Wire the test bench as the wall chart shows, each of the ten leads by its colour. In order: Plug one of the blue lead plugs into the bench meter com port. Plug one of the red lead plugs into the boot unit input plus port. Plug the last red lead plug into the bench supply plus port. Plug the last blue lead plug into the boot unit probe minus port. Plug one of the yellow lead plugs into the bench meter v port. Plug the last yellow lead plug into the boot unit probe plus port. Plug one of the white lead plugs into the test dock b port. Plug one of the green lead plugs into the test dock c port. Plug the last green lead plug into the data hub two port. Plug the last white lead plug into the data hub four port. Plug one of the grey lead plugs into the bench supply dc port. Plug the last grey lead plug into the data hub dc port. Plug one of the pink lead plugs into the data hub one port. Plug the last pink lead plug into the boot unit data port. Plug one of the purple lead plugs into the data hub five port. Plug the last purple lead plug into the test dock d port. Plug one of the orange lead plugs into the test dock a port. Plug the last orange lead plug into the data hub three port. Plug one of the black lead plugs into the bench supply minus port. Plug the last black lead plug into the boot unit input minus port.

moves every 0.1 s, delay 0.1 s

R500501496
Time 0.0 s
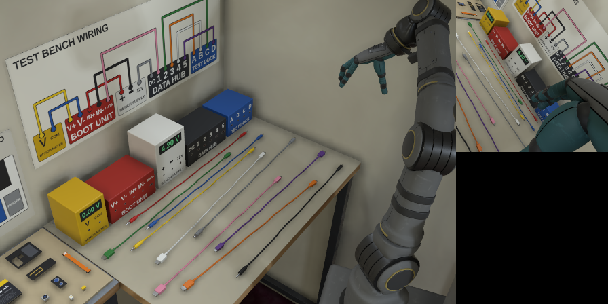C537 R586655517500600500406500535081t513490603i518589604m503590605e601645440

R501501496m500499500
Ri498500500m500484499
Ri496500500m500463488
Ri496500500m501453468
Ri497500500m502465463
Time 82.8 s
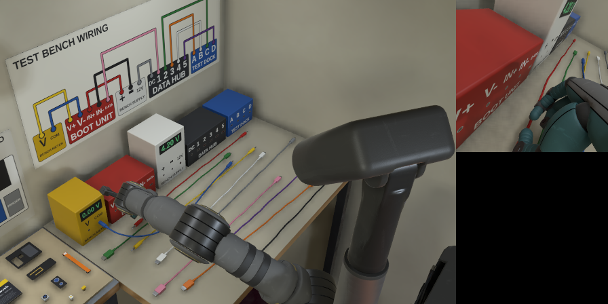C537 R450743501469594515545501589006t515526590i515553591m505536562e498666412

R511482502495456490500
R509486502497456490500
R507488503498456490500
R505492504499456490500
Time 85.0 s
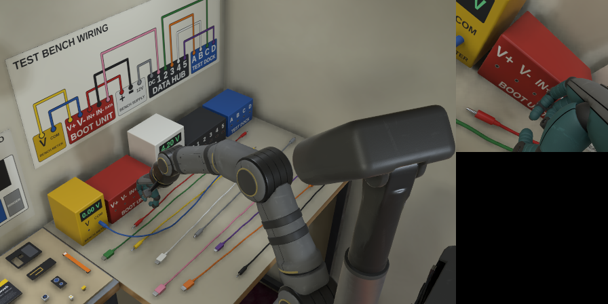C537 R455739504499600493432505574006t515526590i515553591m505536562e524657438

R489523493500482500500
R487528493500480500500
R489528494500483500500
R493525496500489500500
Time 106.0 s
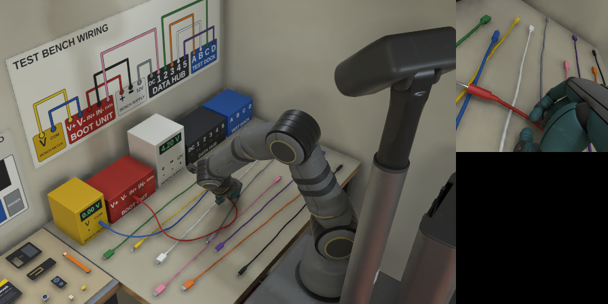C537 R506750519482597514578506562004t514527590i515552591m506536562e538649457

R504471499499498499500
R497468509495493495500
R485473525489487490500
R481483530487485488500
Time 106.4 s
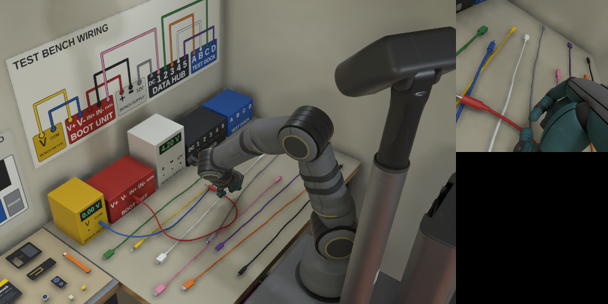C537 R506741521485598510575505566004t514527590i515551591m506536562e544647457

R484491524
R492496513494494495500
hold
hold
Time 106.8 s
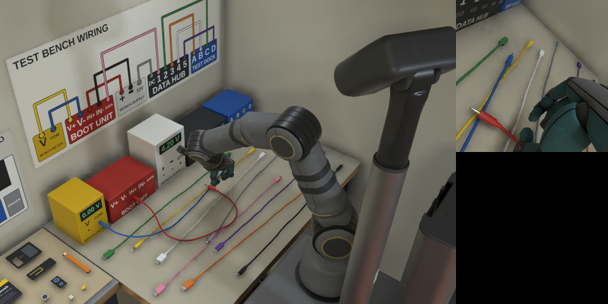C537 R503739526493600500568505573004t514527590i515551591m506536562e539649460

hold
R500501501i500501500
R498507503500496500500
R496514505500492500500
R494523508500487500500
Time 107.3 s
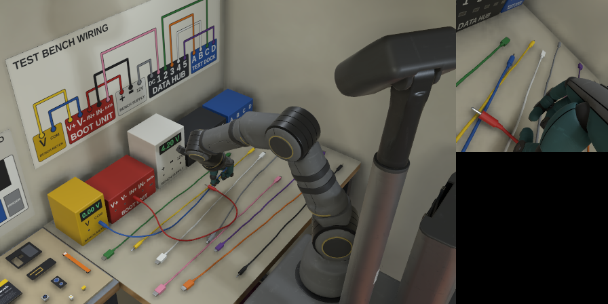C537 R502740527493600499566505575004t514527590i515552591m506536562e538650460

R493529509500485500500
R495529508500487500500
R497526505
R498519503
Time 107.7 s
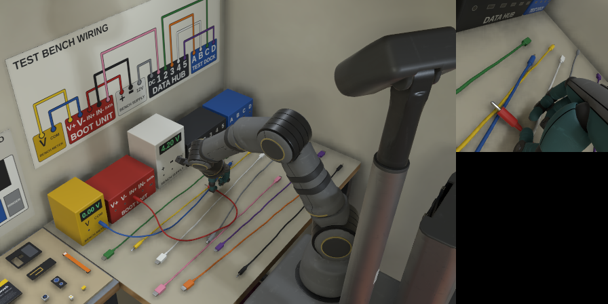C537 R500748529493600498556505583004t514527590i515552591m506536562e535652461

R499514501
R500509501
hold
hold
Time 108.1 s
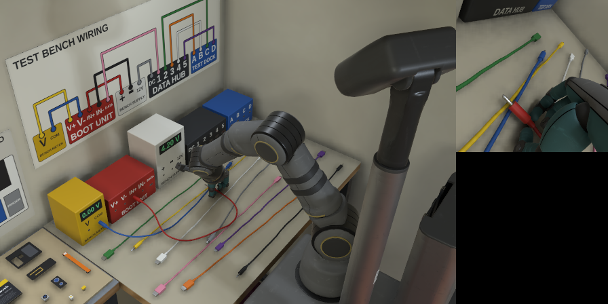C537 R500752529493600498555505584004t514527590i515552591m506536562e532654462

Ri500500501
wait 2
Rt500505500i500496501
hold
Ri500496501
Rt500503500i500495500
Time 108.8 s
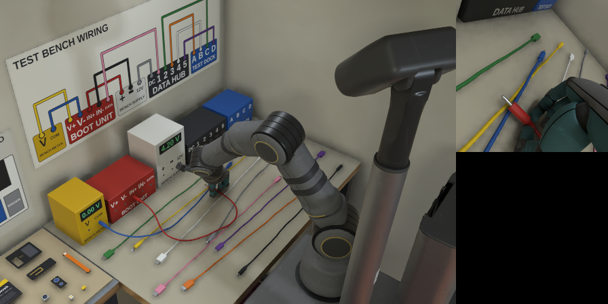C537 R500752529493600498555505584000t514530591i515549591m506536562e532654462

Rt500501500i500497500
Rt501508495i501492495m500500499
Rt503517489i504484489m500500498
Rt504522483i505479483m500500497
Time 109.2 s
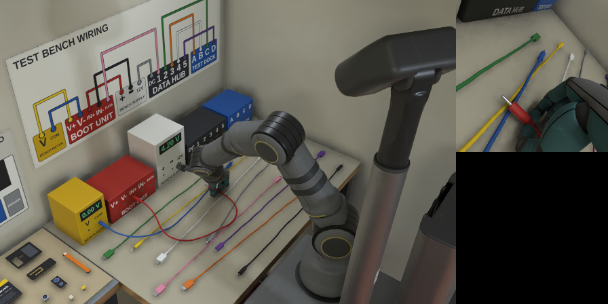C537 R500752529493600498555505584000t514532590i516546591m506536562e532654462

R500501500t504520485i505481485m500500497
Rt504519486i505482486m500500497
Rm500500497
Rt504520485
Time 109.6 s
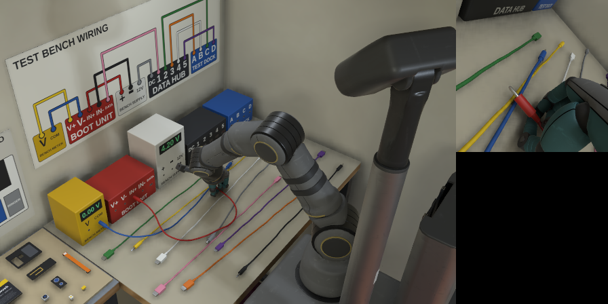C537 R500753529493600498555505584000t515536589i516543590m506536558e532654462

R500496500i505481484m500500497
R500486500t504521484
R498480499
R498482500i505480483m500501499
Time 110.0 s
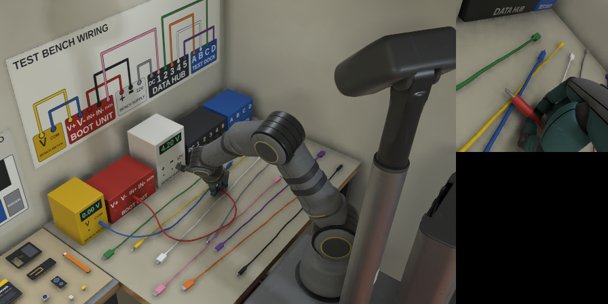C537 R500751529493600498555505584000t515536589i516543591m506536554e533653462

Rm500501499
hold
Rt504522483i505480482m500501499
hold
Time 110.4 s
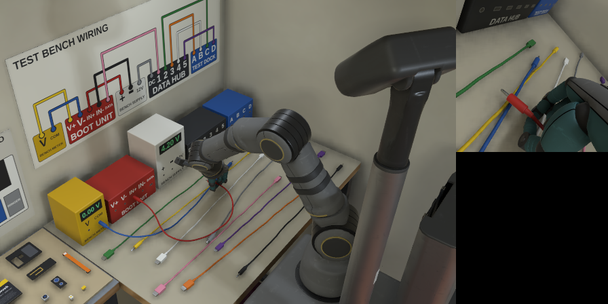C537 R500747529493600498555505584000t515536590i516543591m506537553e534652462

hold
R503505499t505522482
R506510497500501500500
R508514495
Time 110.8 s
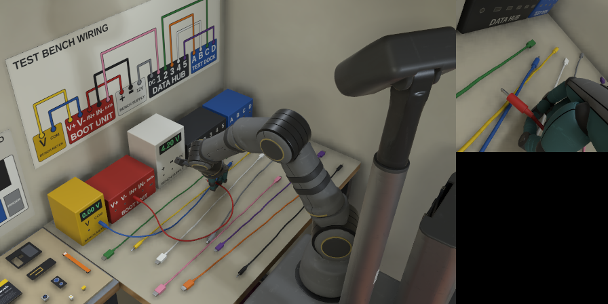C537 R500748529493600498555505584000t515537590i516543592m506538553e534652462

R509514494500502500500
R506510496
R504506498
hold
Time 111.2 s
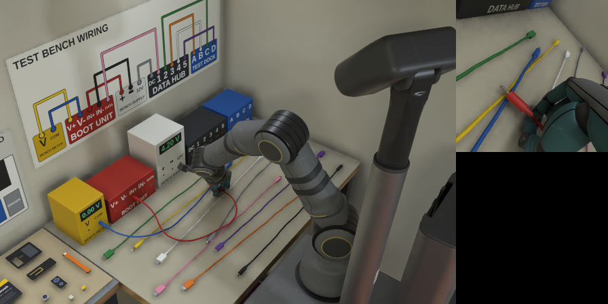C537 R502752527493600498556505583000t515537590i516543592m506538553e533652461

hold
hold
hold
Rt503515488i504485487m500499502
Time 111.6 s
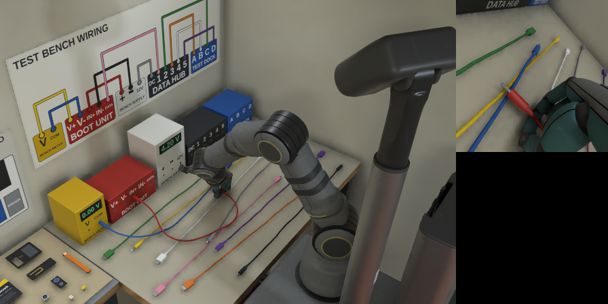C537 R502752527493600498556505583000t515537590i516543592m506538553e533653461

Rt501501497i501499496m500498506
Rt500490501i499509500m499500507
Rt500489502i499510501m499500505
Rt500491502m500500505
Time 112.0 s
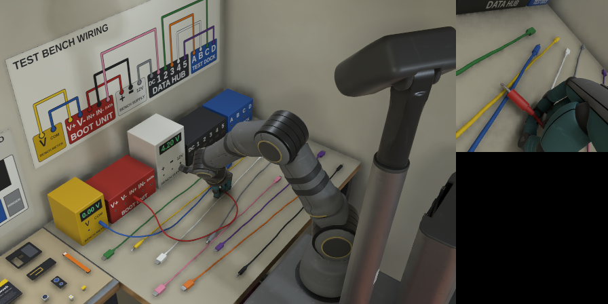C537 R502752527493600498556505583000t515533589i516547591m505537559e533653461

hold
Ri499502500m500500502
hold
hold
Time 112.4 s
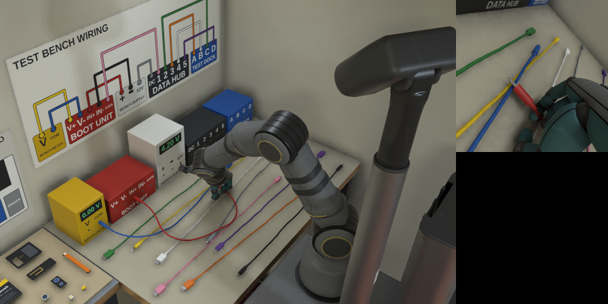C537 R502752527493600498556505583006t515526591i515553592m505536562e533652461

hold
hold
Ri500501500
R500495501
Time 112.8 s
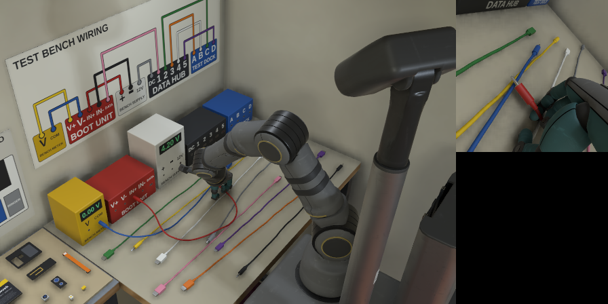C537 R502752527493600498556505583007t515526591i515553591m505537562e533652461

R499490501
R498481502
R498476502
R498480502i500499500
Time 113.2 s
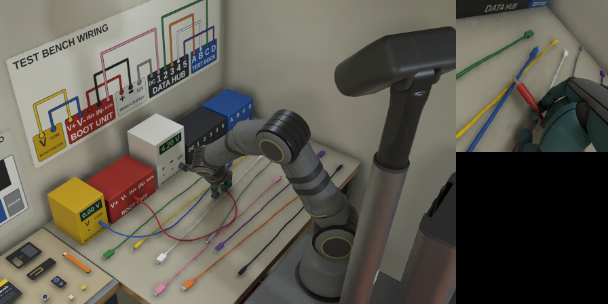C537 R502749527493600498556505583007t515526591i515554591m505537562e536651461

hold
R500495501500500500500
hold
R500499501
